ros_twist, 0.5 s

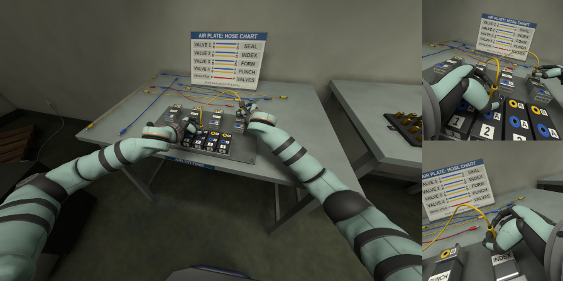R 734 -24 62, 57 65 -49, 77 -63 7, 3, tips 16 27 90, 17 48 91, 5 38 53. L 600 117 61, 37 -75 -55, -91 -42 -4, 3, tips 16 -27 90, 16 -48 91, 5 -38 53. Base. Head 9 33. Camera 199 14 421, 68 12 -72, 14 -99 -3

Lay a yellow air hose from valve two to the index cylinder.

right_twist: {linear: {x: -0.001, y: 0.001, z: 0.019}, angular: {x: -0.09, y: 0.08, z: 0.00}}
right_gripper: {position: 0.007}
right_thumb: {thumb_x: 0.000, thumb_y: -0.003, thumb_z: 0.000}
right_index: {index_x: 0.001, index_y: 0.007, index_z: 0.000}
right_middle: {middle_x: 0.000, middle_y: 0.000, middle_z: 0.000}
left_twist: {linear: {x: 0.000, y: 0.001, z: 0.019}, angular: {x: 0.04, y: 0.01, z: 0.00}}
left_gripper: {position: 0.007}
left_thumb: {thumb_x: 0.001, thumb_y: 0.005, thumb_z: 0.000}
left_index: {index_x: 0.000, index_y: -0.009, index_z: 0.000}
left_middle: {middle_x: 0.000, middle_y: 0.000, middle_z: 0.000}
cmd_vel: {linear: {x: 0.000, y: 0.000}, angular: {z: 0.000}}
head: {pan: 0.00, tilt: 0.00}
